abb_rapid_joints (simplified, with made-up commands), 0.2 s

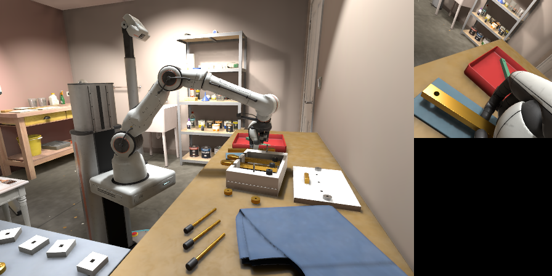R joints -28 33 79 14 91 -131, 510 404 31, -5 2 -100, -50 86 4, 6, tips 24 45 155, 26 81 157, 9 63 90, -14 58 81, -31 59 73. Torso joints 375. Base. Camera 931 -650 385, -54 81 -24, 84 55 -2
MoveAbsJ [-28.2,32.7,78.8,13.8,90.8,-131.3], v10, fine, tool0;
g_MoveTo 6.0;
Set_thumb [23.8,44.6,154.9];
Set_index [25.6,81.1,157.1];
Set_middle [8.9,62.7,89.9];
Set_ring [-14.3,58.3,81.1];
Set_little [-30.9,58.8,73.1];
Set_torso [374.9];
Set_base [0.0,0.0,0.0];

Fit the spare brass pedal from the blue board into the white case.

MoveAbsJ [-27.6,29.3,76.3,11.6,94.9,-127.6], v300, fine, tool0;
g_MoveTo 0.0;
Set_thumb [26.8,67.6,143.8];
Set_index [30.2,60.2,144.2];
Set_middle [8.9,63.3,89.4];
Set_ring [-14.4,59.4,80.3];
Set_little [-30.5,59.2,72.3];
Set_base [-0.1,0.0,0.0];
